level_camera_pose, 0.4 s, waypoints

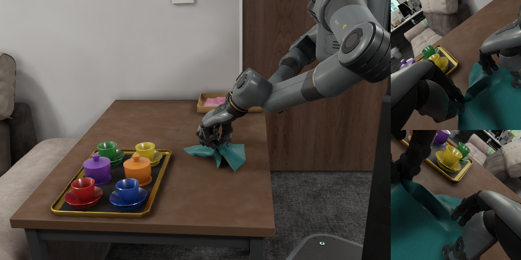R 42 568 1257, -1 100 -5, -100 -1 6, 47, tips 17 15 123, 26 79 124, 6 78 124, -13 40 66. L 42 514 1139, 2 99 16, 95 3 -30, 0, tips 16 -37 124, 24 -51 125, 6 -54 122, -14 -43 56. Base. Camera 584, -2 38 92, 100 4 0
R510642564499600495400499506047t500500500i500500500m500500500r500500500 L510628535502599516595503470000t500500500i500500500m500500500r500500500 B500500500

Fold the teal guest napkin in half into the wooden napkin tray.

R510640564499600495400499502047m500501500 L511629535502599516595503470000t504475490i499516493m500506497
